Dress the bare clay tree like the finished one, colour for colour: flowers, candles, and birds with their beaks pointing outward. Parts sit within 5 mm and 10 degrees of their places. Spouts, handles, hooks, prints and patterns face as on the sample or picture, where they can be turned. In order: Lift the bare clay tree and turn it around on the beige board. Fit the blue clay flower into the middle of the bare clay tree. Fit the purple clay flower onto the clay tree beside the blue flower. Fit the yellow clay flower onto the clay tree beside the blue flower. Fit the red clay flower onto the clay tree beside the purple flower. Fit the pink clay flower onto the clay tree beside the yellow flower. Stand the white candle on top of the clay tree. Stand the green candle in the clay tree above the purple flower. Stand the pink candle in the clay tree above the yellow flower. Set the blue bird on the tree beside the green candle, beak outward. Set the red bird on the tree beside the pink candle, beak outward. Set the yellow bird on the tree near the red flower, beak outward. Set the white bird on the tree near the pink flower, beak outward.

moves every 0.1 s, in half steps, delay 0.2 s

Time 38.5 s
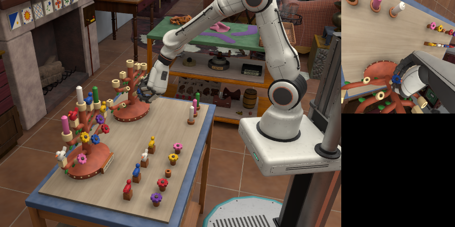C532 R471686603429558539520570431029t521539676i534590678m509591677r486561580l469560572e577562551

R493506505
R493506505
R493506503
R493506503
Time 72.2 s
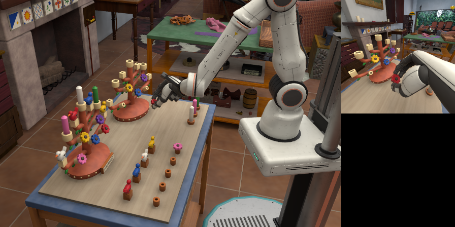C532 R489684579442579519514487598030t521540676i534591678m509591678r486560580l469560573e585556530

R507510625499530530500
R499508615500526528500
R490508596501520522500
R483508574502516516500
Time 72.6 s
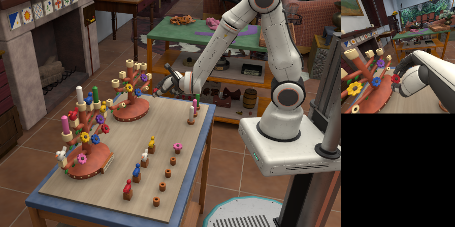C532 R490685606432567531537494593030t521540676i534591678m509591678r486560580l469560573e576560539

R480508554501510508500
R485506532501506504500
hold
hold
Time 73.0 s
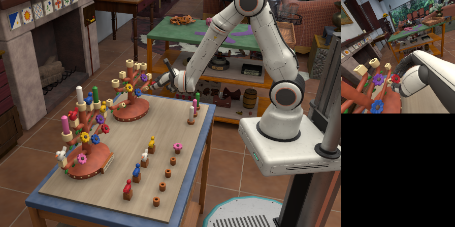C532 R486687623428558538547500588030t521540676i534591678m509591678r486560580l469560573e569565547

hold
R500500500
hold
hold
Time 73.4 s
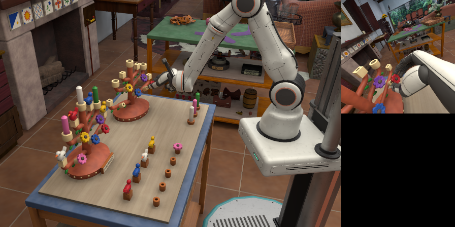C532 R485687625428557539548500588030t521540676i534591678m509591678r486560580l469560573e567566548

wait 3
R502498498
R503498496
hold
hold
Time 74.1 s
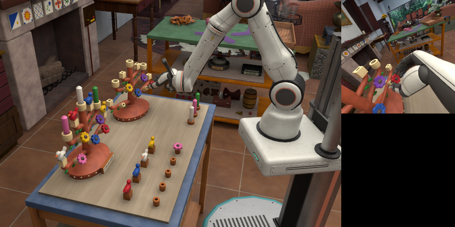C532 R485687625428557539548500588030t521540676i534591678m509591678r486560580l469560573e567566548

hold
R500500498
R498504498
R496508497
R494508499500502500500
R494504501
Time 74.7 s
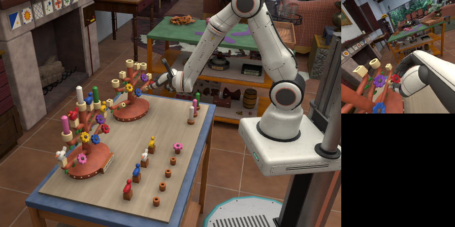C532 R485687624428557539548500588030t521540676i534591678m509591678r486560580l469560573e567566547

R493504503
R493504503
R493506505
R493504505
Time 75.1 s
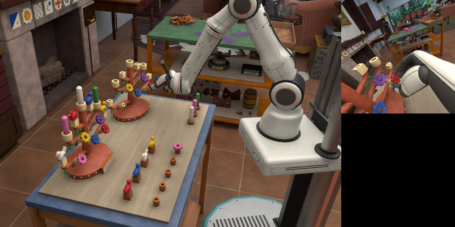C532 R483689625429557540549500587030t521540676i534591678m509591678r486560580l469560573e564568548

R493504503
R493506503
R493506505
R493506505
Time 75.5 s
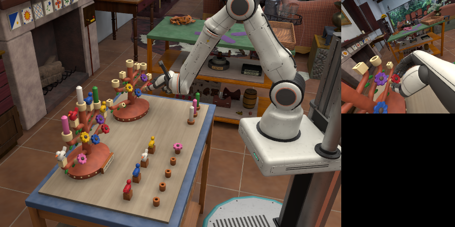C532 R482691626429557540549500587030t521540676i534591678m509591678r486560580l469560573e563569549

R493506503
R493506503
R493506503
R493506503
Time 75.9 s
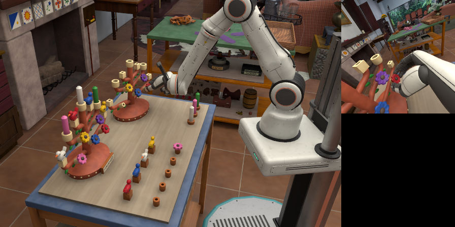C532 R480692627429557540549500587029t521540676i534591678m509591678r486560580l469560573e561570550

hold
R502498498
hold
R500500500
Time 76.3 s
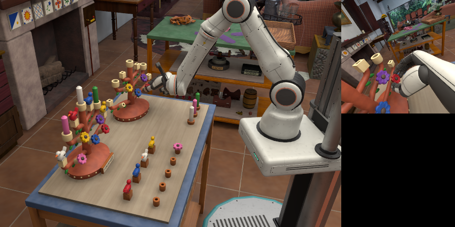C532 R479693627428557540549500587029t522540676i534591678m509591678r486560580l469560573e560571550

hold
hold
hold
Rt501516496i498491498m500493498r500501499
R500500498t500504499i500498499m500498499r500500499
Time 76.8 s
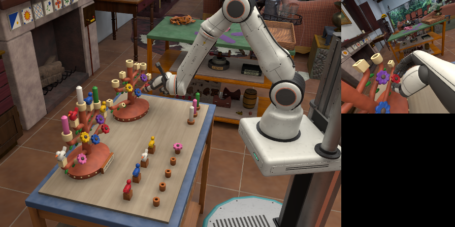C532 R479693627428557540549500587029t522540676i534591678m509591678r486560580l469560573e560571550

Rt500499500i500501500m500501500r500499500
Rt500499500i500501500m500501500r500500501
R502500498500500502500t500498500i500501500m500502500
Rt500498500i500502500m500502500
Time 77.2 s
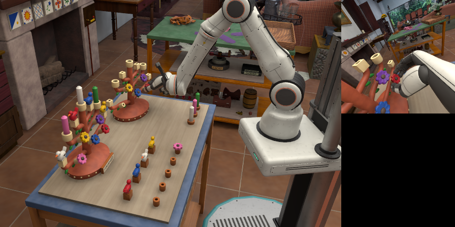C532 R479693627429557540549500587033t522539677i535593678m509592678r486560580l469560572e560571550

Rt499494500i499507500m500508500r500499502l500499502
Rt500494500i499509499m500508499l501497507
R505494497i499505500r500498509l500498504
R518484491t500498500m500502500r500500506l501498507
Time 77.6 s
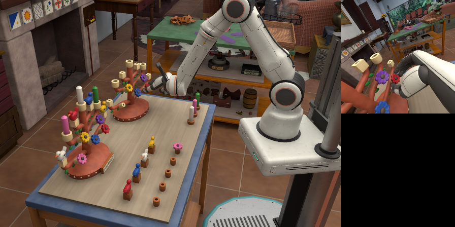C532 R479693627428557540549500587046t521533677i534600678m509600678r486559582l469558575e560571550

R532474477501498496500t500498500i500500501m500502500r500499504l501499505
R546466452500496488500i500501500m500501500r500500503l501499505
R553464429501494478500
R550470409501488466500r500500503l501500502
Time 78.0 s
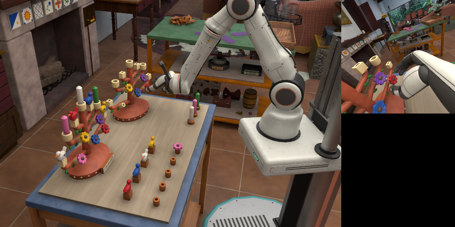C532 R484689623429559539548499588050t522531676i534602679m509602678r486558589l469556582e563568548

R538480397498482459500r500500503
R529488387496478457500i500499500r500499502
R524494384494476459500r500499502
R518498383492472460500
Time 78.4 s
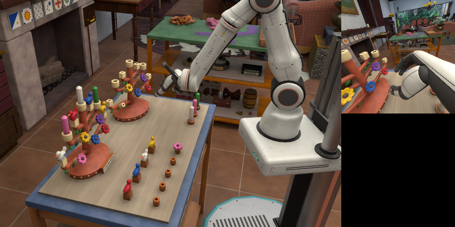C532 R496684600445577532535486593051t522530676i534603678m509603678r486558593l470556585e581557535

R514502381490468462500
R514506379489466464500
R514510379489466466500
R516514379487466468500
